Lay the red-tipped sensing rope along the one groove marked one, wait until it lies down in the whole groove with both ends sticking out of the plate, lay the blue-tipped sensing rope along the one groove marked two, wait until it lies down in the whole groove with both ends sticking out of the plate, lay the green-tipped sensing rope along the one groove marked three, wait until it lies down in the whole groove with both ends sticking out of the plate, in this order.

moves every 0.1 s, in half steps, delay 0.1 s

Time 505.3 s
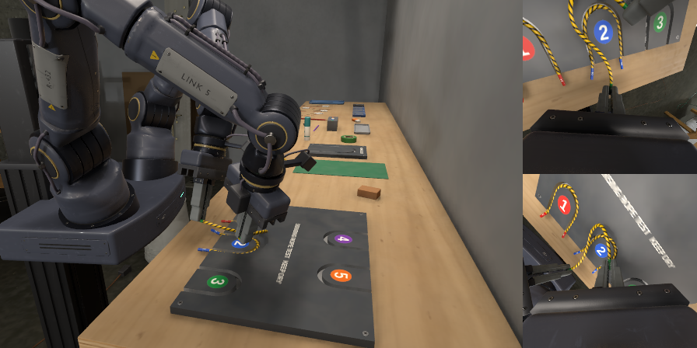C519 R490580392478593530556537426004e440479375 L467580410482593467456463419004e468481493

R467504448500528500500 L491504454498494498500
R465504448500528500500 L491504456498492500500
R463504450500526500500 L494504458500492500500
R461504456500524500500 L496504464500494500500
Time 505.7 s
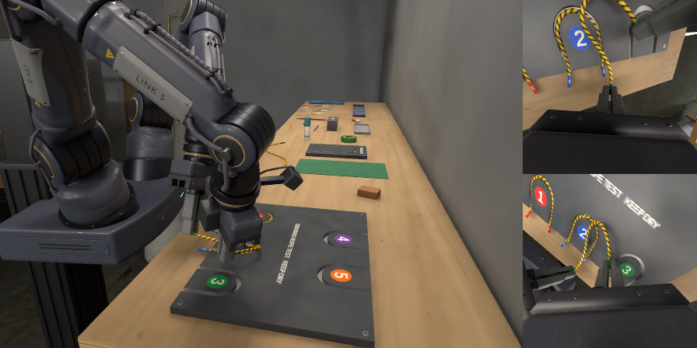C519 R483581380485593534539537416004e432478374 L466581399484593466460463416004e465484484

R460504460498524500500 L498504466500494500500
R458504466498522500500 L500504470498494498500
R454504475500518500500 L502506472
R457506482500514500500 L504506474500496500500
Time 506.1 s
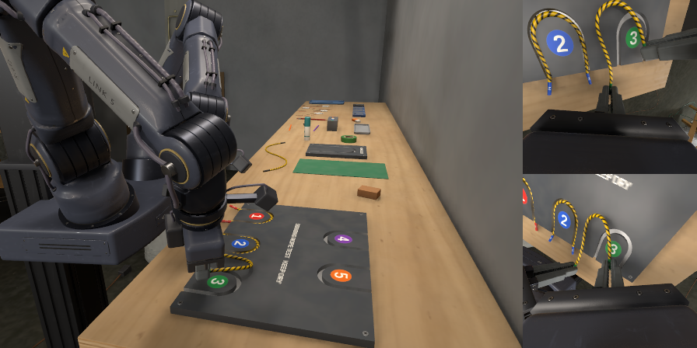C519 R475582370491593536523537410004e426476373 L466582391486593466464463414004e464487478

R459506488500512500500 L507506476
R464506496500508500500 L507504480
R470506502500506500500 L505506486498498500500
R478504505 L504506492
